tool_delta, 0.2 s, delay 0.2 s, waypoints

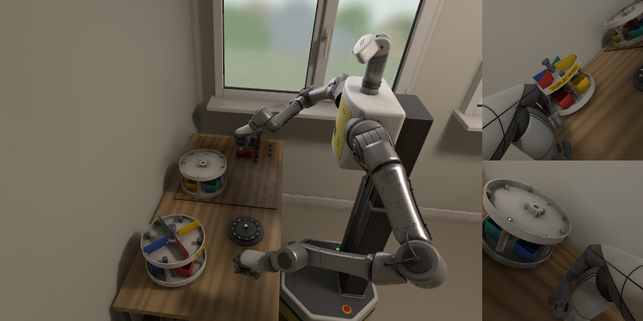R 22 988 1445, 1 100 1, -99 1 11, 4, tips 16 37 134, 17 67 135, 7 48 69, -11 46 61. L 36 979 670, -20 98 8, 90 21 -38, 12, tips 16 -31 122, 18 -72 124, 7 -47 80, -11 -43 71. Base. Camera 1129, 1 59 80, 100 -2 0

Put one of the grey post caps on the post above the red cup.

R549585459500500500496t501509497i501490497m500500500r500500500 L500500499500500500501t500501500i499501500m500499500r500500499 B500500500
